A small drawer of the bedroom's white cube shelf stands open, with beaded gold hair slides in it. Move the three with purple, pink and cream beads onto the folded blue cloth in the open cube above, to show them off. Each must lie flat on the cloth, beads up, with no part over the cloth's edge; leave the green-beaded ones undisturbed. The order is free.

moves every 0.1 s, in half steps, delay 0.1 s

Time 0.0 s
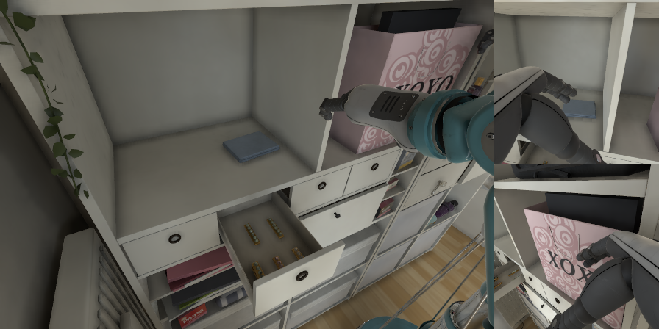C537 R656529398448568448427497569096t515488623i521606624m504606625e742557415 L547544334529567568581521445096t515512623i521394624m504394625e579580262

hold
Lm500502500
Li498500500m500519499
Li496500500m500544485
Li495500500m501555462
Lm502540457
Li498500500m502517469
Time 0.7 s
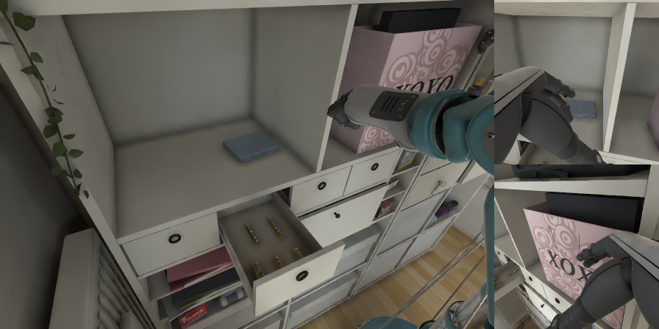C537 R656529398448568448427497569096t515488623i521606624m504606625e742557415 L547544334529567568581521445076t515512623i517395624m505448599e579580262

Lm501504487
Lm500501494
Lm500500496
R500494500e508488500 L500494500
R500482500e521466501 L500482500m500500498e502478493
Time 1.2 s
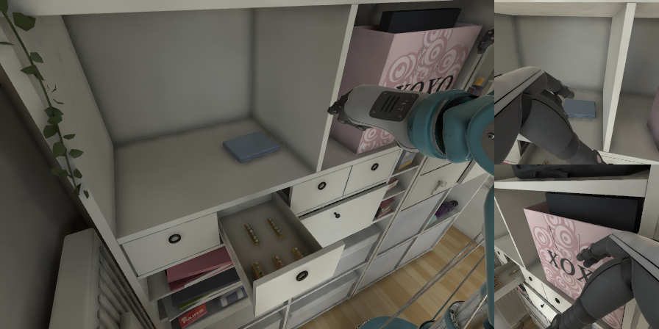C537 R656529398448568448427497569096t515488623i521606624m504606625e742557415 L547544334529567568581521445072t515512623i516395624m506456576e579580262

R500466500e527444501 L500466500e503460489
R502452499e523432502 L500452500e499448488
R500442500e518428503 L500442500e493442489
R500446500e515434502 L500446500e494446491
R500456500e514444498 L500456500e500454494
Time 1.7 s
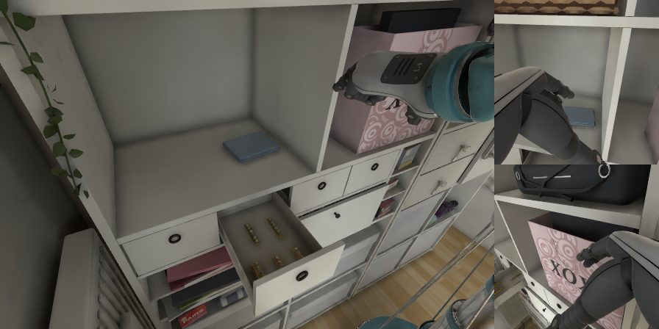C537 R656518398448568448427497569096t515488623i521606624m504606625e747543416 L547533334529567568581521445072t515512623i516395624m506456574e578570260

R500460500e514448498 L500460500e503458495
R500464500e514452496 L500466500e507460496
R501478502e517464493 L500478500e514472496
Re513484494 Le512488497
L500500500
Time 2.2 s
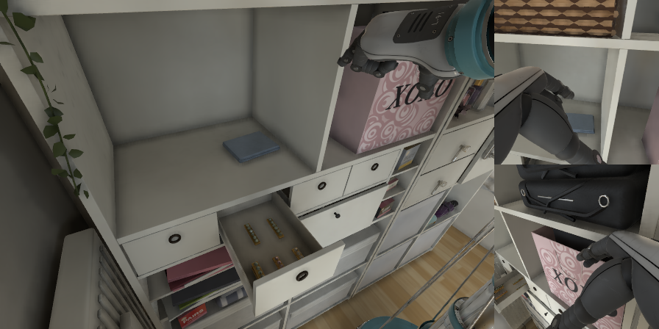C537 R656510398448568448427497569096t515488623i521606624m504606625e751530415 L547524333529567568581521445072t515512623i516395624m506456574e579559258

hold
hold
hold
L495510497496498501500t500497501i500503501
L488522495492496502500t500491501i500508501
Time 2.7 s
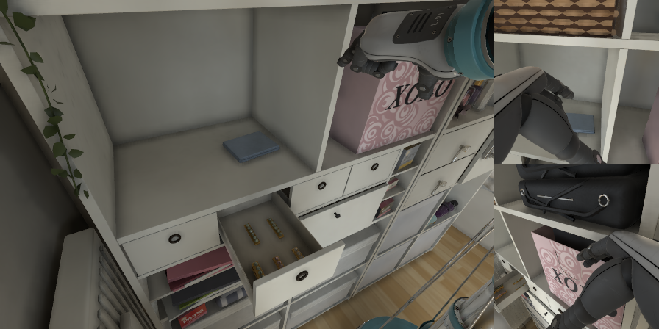C537 R656510398448568448427497569096t515488623i521606624m504606625e752529415 L547525333529568568581521445072t515512623i516395624m506456574e580559258

L473532493488498501500t500489501i500511501
L458538489485504500500t500488500i500512500
L436542486480512495500t500488500i500513500
L421542482477520492500t500488500i500513500
L409544479476524488500t500486500i500513500
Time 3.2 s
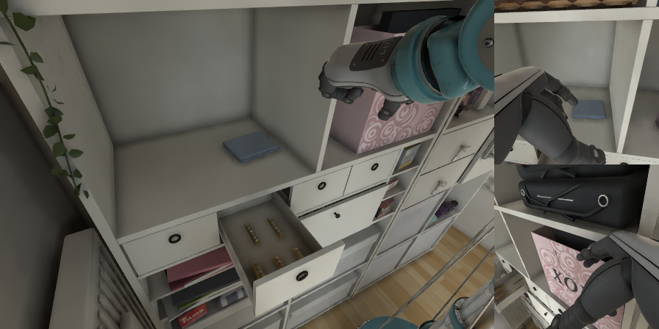C537 R656510398448568448427497569096t515488623i521606624m504606625e752529415 L537534330533575557578512439045t515495624i516413625m506456574e578556257

L406546476476526488500t500487500i500512500
L410554475475520490500t500489500i500512500
L421562476474512495500t500491500i500504500
L446576477476492502500t500493500i500504500
L476588480478470512500t500498500i499503500
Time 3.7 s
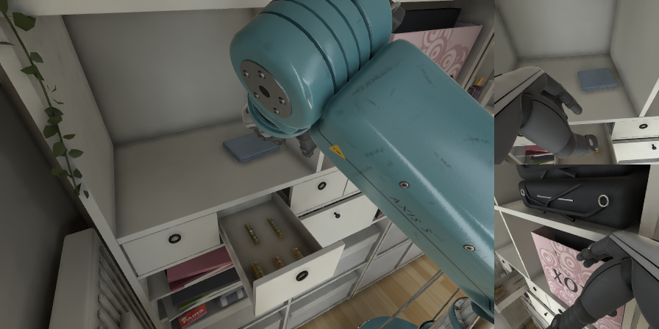C537 R656510398448568448427497569096t515488623i521606624m504606625e752529415 L515549323548582533567491426020t515478624i516428625m506457574e563542258

L506592486481456520500t500499500i500503500
L526586491484450525500t501488497i501513497m500500498
L536580496485448527500t500497499i500503499m501500500
L538578502484448525500t501491498i501508498m500500498
L537578506482450524500t499505502i499494502m500500501
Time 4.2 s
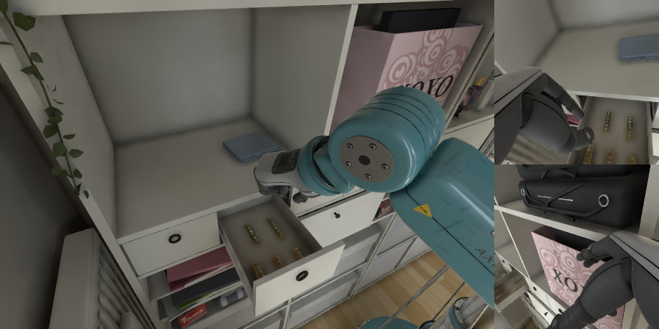C537 R656510398448568448427497569096t515488623i521606624m504606625e752529415 L518572321518593532592496460008t516470623i516437624m507457573e579554252

L533582508479452522500t499505501
L525586508476452519500
L515592510473452514500m500500501
L501596512467452507500t500501500
R498500501 L487598512464454497500
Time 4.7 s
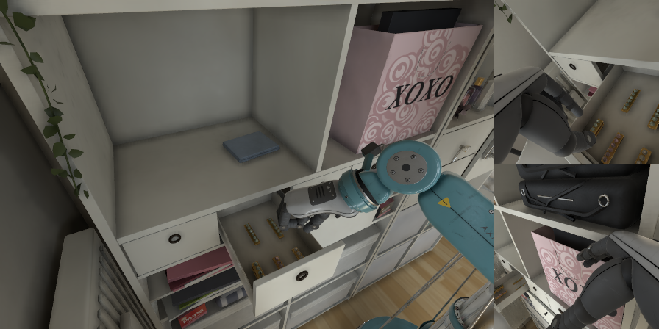C537 R656510398448568448427497569096t515488623i521606624m504606625e752529415 L524594322493599514600507502015t515474624i515432626m506457574e595567259

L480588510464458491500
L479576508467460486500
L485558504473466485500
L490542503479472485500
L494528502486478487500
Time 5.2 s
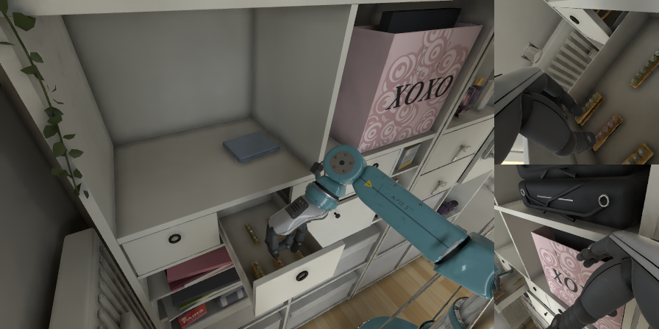C537 R656510398448568448427497569096t515488623i521606624m504606625e752529415 L520614323503599484594503535016t515475624i515432626m506457574e589574282

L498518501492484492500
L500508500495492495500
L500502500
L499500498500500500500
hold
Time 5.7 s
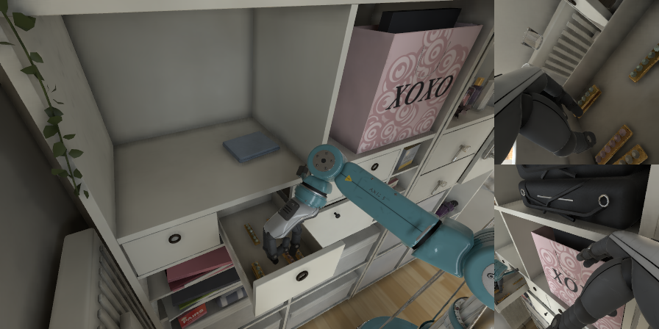C537 R656510398448568448427497569096t515488623i521606624m504606625e752529415 L519617323510597479590500544016t515475624i515432626m506457574e586574290

hold
L509510502502496501500
L518518503507492502500
L519526503507492504500
L515528502505494503500
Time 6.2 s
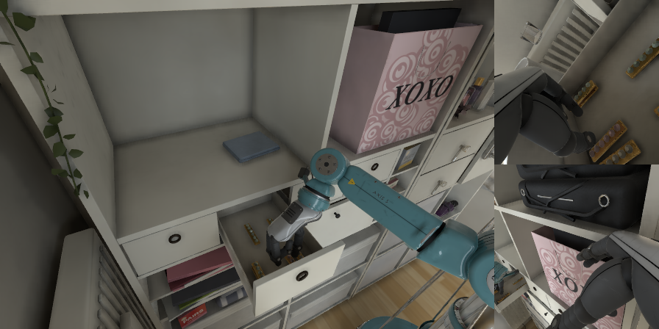C537 R656510398448568448427497569096t515488623i521606624m504606625e752529415 L522620324510598482588500547016t515475624i515432626m506457574e588575290

L509524502
L502518501
hold
hold
hold
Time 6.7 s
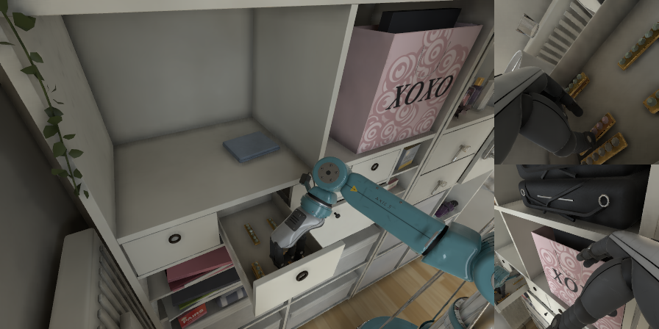C537 R656510398448568448427497569096t515488623i521606624m504606625e752529415 L523625324509598484587500549015t515475624i515432626m506457574e591576290

L500502500
L500504500
L500504500
Lt501500501
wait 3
L497504497
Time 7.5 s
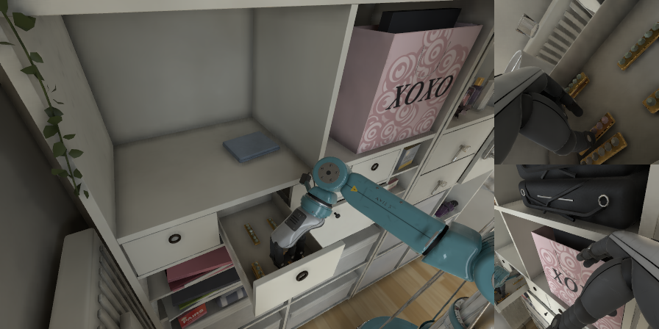C537 R656510398448568448427497569096t515488623i521606624m504606625e752529415 L523625324509598484587500549015t514474625i515432626m506457574e591576290

L493504496t502501500
L488504493
L483504490501500502500
L481504491
L483502490t502497500
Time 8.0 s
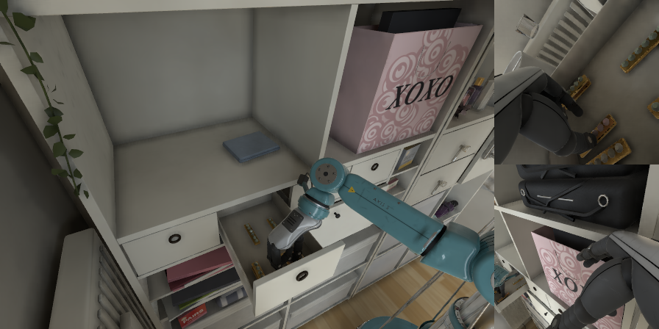C537 R656510398448568448427497569096t515488623i521606624m504606625e752529415 L521625323509598484587500549018t515477625i515432626m506457574e590576290

L488502493t502497499
L493500496t502497499
L499492498t502497499
L504484501t501498500
L510480508t499500500e497498497
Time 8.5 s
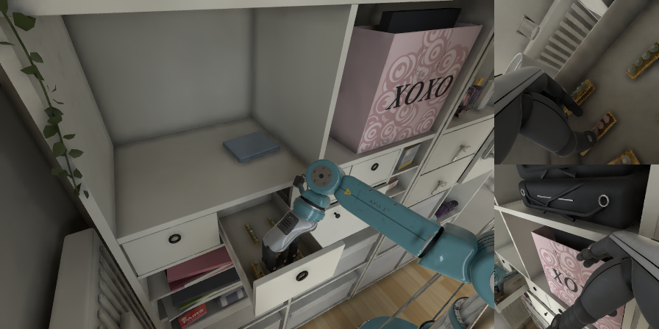C537 R656510398448568448427497569096t515488623i521606624m504606625e752529415 L519624322509598484587500549015t516474624i515432626m506457574e589575289

L513482511498500499500
L511488509t499501500
L508494508
hold
L502500501
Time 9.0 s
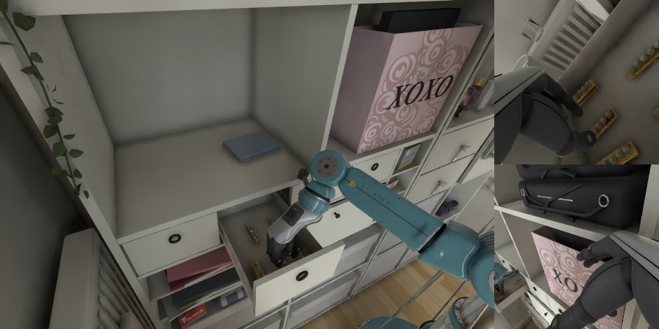C537 R656510398448568448427497569096t515488623i521606624m504606625e752529415 L521620324509598483587500549015t516474624i515432626m506457574e589575289

hold
hold
hold
L500512500502498499500
L501524498502496501500
L501530496
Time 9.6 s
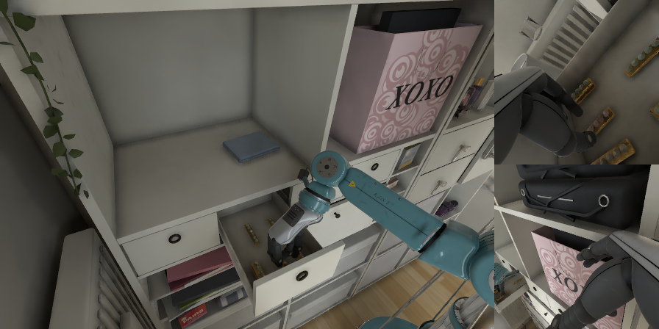C537 R656510398448568448427497569096t515488623i521606624m504606625e752529415 L522622324510598484587500549015t516474624i515432626m506457574e589575290

L501528496
L501524498
L502516499
L502510499
Li500499500
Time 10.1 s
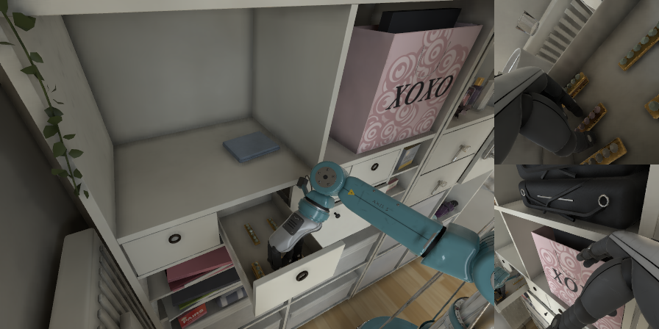C537 R656510398448568448427497569096t515488623i521606624m504606625e752529415 L522627323508598484586501550015t516474624i515432626m506457574e590576290

hold
Lt499501501
hold
L502508499
L501504498i500499500
L501502498t500495500i500505500
hold
Lt500494500i500505500
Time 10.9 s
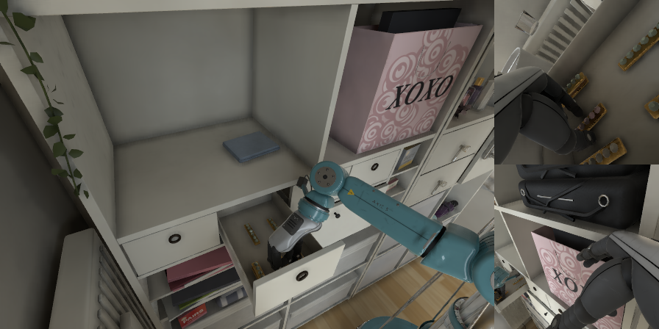C537 R656510398448568448427497569096t515488623i521606624m504606625e752529415 L522627323509598485586500550012t515472625i515434626m506457574e590576290

Lt500495500i500506500
Lt500495500i501506500
Lt500494500i501506500
Lt500498499i500503499
Lt501494498i501506498m500500499
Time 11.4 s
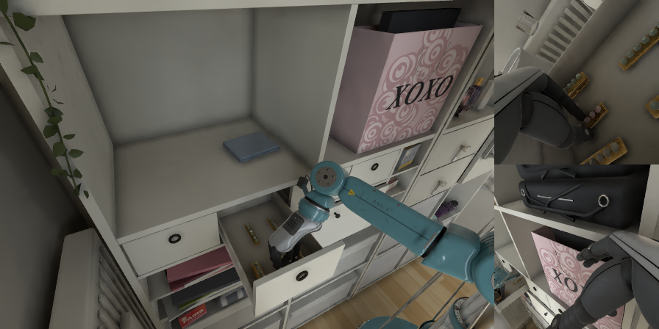C537 R656510398448568448427497569096t515488623i521606624m504606625e752529415 L522626323509598485586500550004t515467625i515439626m506457574e590576290

Lt501491497i501509497m500500497
hold
Lm500500497
Lm500500497
hold
Lm500500497
hold
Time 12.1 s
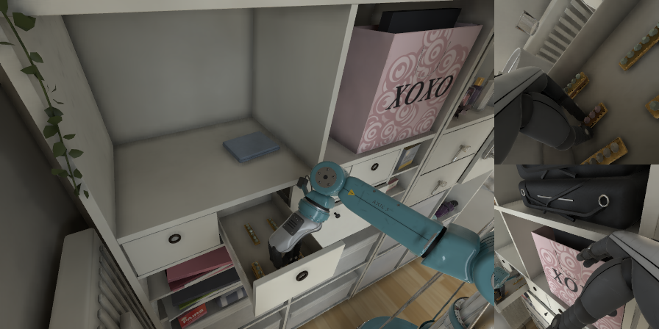C537 R656510398448568448427497569096t515488623i521606624m504606625e752529415 L522627323508598484586500550003t515467625i516440626m507456569e590576290

L501500502m500500497
L501494502
L501482502m500500497
L499464504502504499500t501494498i501506498
L496448507502512499500t501495499i501505499
L494432514501528498500m500500501
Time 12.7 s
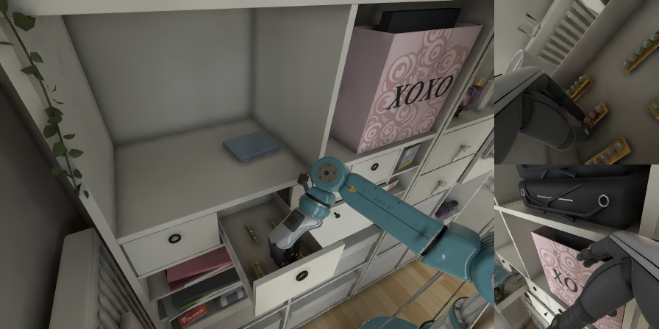C537 R656510398448568448427497569096t515488623i521606624m504606625e752529415 L522623324509598485587500549004t515467624i516440626m507456565e590576290

L487420522502542493500m500500502e468484474
L483410536505550486500m500500503e452476482
L474406551508556483500e438470500
L470410566509558479500e429464521
L467420575506558478500
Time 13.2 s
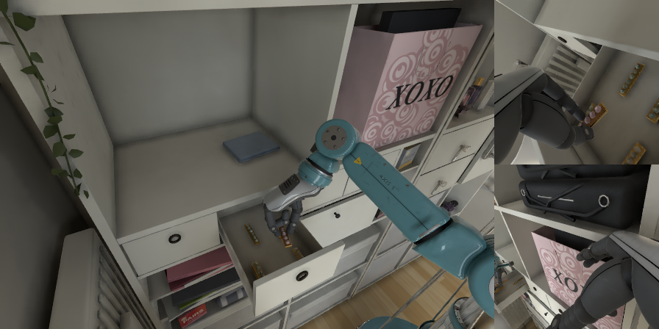C537 R656510398448568448427497569096t515488623i521606624m504606625e752529415 L518602331511598485599491514004t515467625i516440626m507456567e580571286

L461432585502558479500
L459444592501560481500
L458458598502560485500t501493498i501507498m500500499
L458470605502558491500
L461482608501556498500t501492498i501508497m500500498
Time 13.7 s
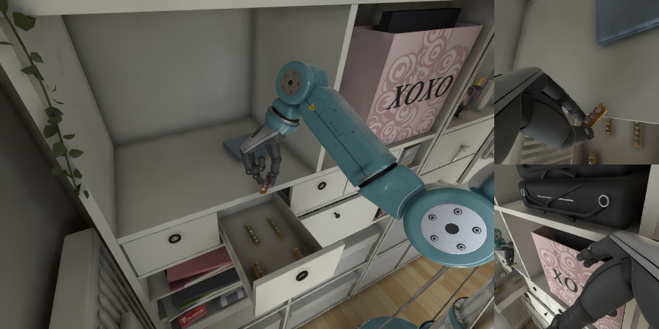C537 R656510398448568448427497569096t515488623i521606624m504606625e752529415 L509585353519596479589474463004t515467625i516440626m507456568e562559300

L464488609503556503500t501491498i501509497m500500497
L470496612506554509500
L475500613510552514500m500499498
L481502607514548519500m500499498
L487504597518542522500
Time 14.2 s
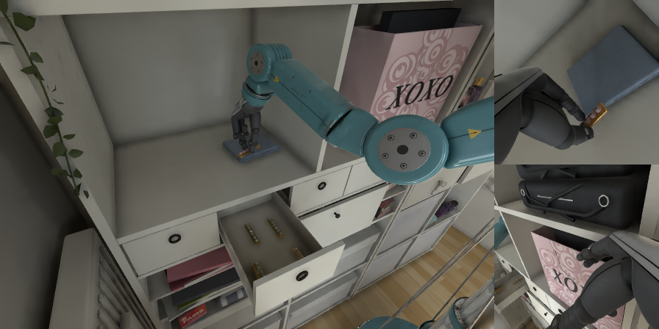C537 R656510398448568448427497569096t515488623i521606624m504606625e752529415 L499582381505597475562478424004t515467625i516440626m507456564e556546321

L494508583518536522500
L498510567517528518500
L499512548512520513500
L500512531509512510500t501493498i501507498
L500508515505506505500t501495498i501505498m500500501
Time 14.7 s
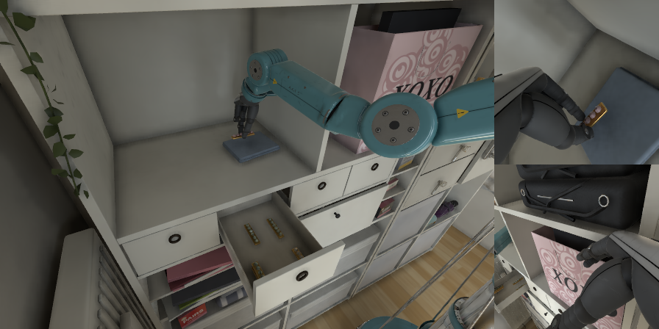C537 R656510398448568448427497569096t515488623i521606624m504606625e752529415 L497584401484598490539497408004t515467625i516440626m507455563e558543329

L501506504i501505499m500501503
Lt500495499m500501504
Lt500495499
hold
L500504500
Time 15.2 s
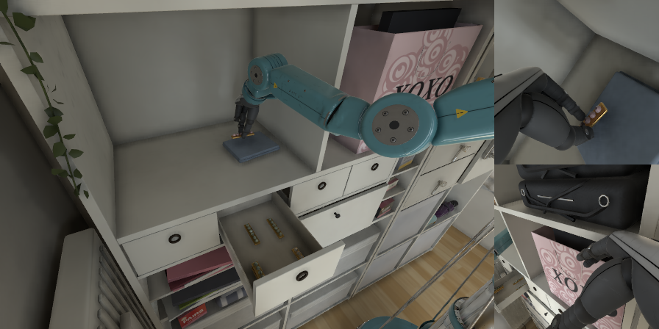C537 R656510398448568448427497569096t515488623i521606624m504606625e752529415 L496585403481598493536500407004t515467625i516440626m507456566e558543330

L498510501
L498516501
L499518502
L500518500
L500512500
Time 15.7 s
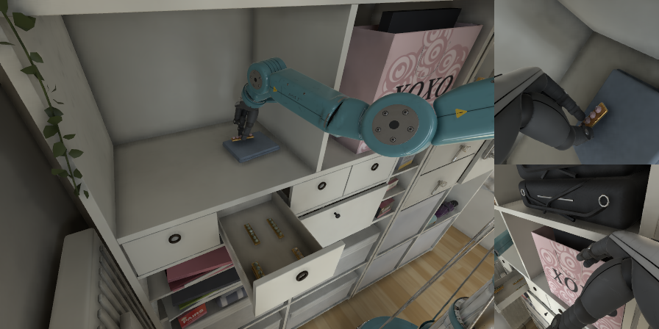C537 R656510398448568448427497569096t515488623i521606624m504606625e752529415 L496588403482598493536500407004t515467625i516440626m507456567e559543330

L499508498t500497499i500503499
Lt499500500i500501500
Lt500501500i500499500
Lt500502500i500498500
Lt501502500i500497500
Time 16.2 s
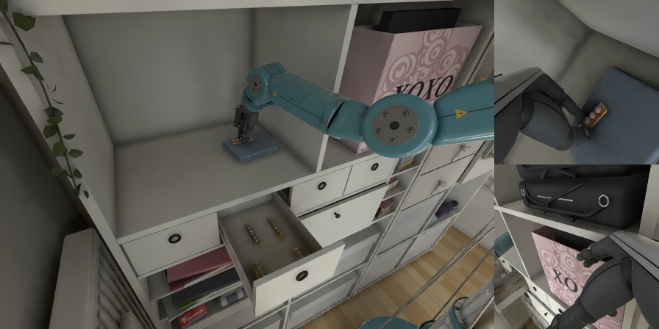C537 R656510398448568448427497569096t515488623i521606624m504606625e752529415 L496589403481598493536500407006t515468625i516439626m507456567e559544330

Lt501503500i500497500
Lt500504500i499493500m500500502
Li499493499
Li499495499
Li500500499m499500502
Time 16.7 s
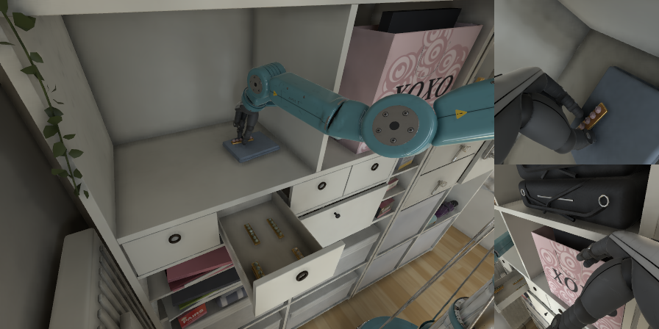C537 R656510398448568448427497569096t515488623i521606624m504606625e752529415 L496589403481598493536500407013t515473625i515433626m507456568e559544330

Lt500500499i500502500
Lm500500502
Lm500500502
Lm500500502
Lm500500502
L501498502m500500502
L500486500m500500502
L501474498502498499500
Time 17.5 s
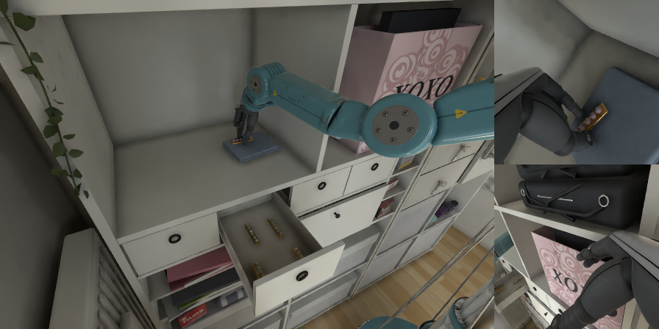C537 R656510398448568448427497569096t515488623i521606624m504606625e752529415 L496589403482598493536500407013t515473624i515433625m506456573e559544330

L503468481507492496500
L509474458512482491500i500499500
L516486429520470482500
L522496407525460479500
L529502393523452477500
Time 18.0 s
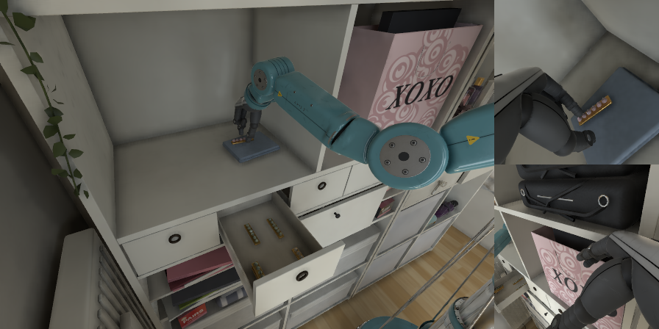C537 R656510398448568448427497569096t515488623i521606624m504606625e752529415 L499583393490600502551506414014t515473624i515432625m506456574e559550320

L536504389518446474500i500501500
L540506389512442474500e546552427
L543508393505442474500
L546516394498440476500
L546524396492440477500
